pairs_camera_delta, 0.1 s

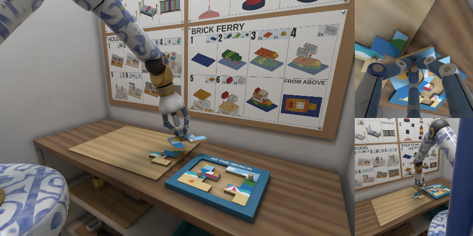R 12 52 703, 30 89 35, 87 -10 -49, 8, tips 0 -12 146, 11 5 146, -11 6 146. Base. Camera 350, -1 -96 -28

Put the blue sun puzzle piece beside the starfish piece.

position x=+21 y=+4 z=-15 rotation rx=-0.5 ry=+9.5 rz=+2.5 grip=-8 thumb thumb_x=+0 thumb_y=+12 thumb_z=-6 index index_x=-13 index_y=-8 index_z=-8 middle middle_x=+15 middle_y=-9 middle_z=-9
